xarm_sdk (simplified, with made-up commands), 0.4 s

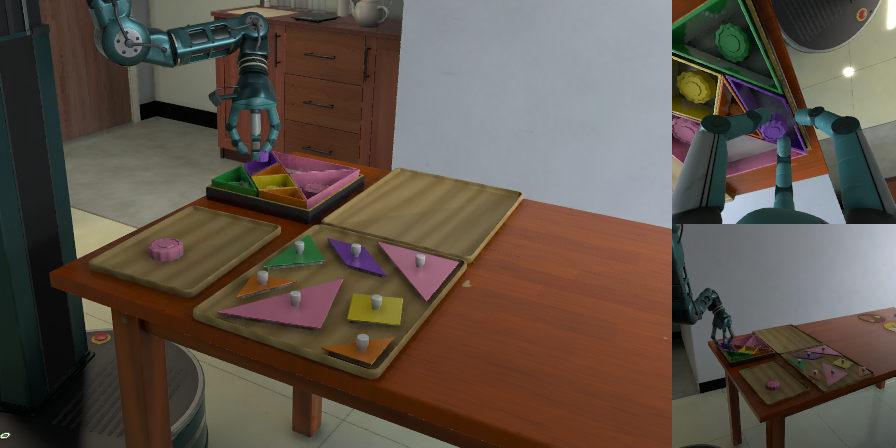R 355 160 70, 0 0 -100, -39 92 0, 35, tips 0 -27 152, 21 12 152, -23 13 153. Base. Camera 828 -1194 530, -19 90 -40, 97 23 4
arm.set_servo_cartesian([354.7, 160.2, 69.7, -179.9, -0.2, -157.1])
arm.set_gripper_position(202)
arm.move_thumb(0.0, -26.7, 151.9)
arm.move_index(21.0, 12.1, 152.4)
arm.move_middle(-23.2, 13.4, 152.6)
base.move(0.0, 0.0, 0.0)

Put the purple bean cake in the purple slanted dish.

arm.set_servo_cartesian([356.5, 159.9, 52.5, -180.0, 0.2, -156.6])
arm.set_gripper_position(193)
arm.move_thumb(0.0, -26.0, 151.6)
arm.move_index(20.7, 11.8, 152.1)
arm.move_middle(-21.3, 12.9, 151.9)
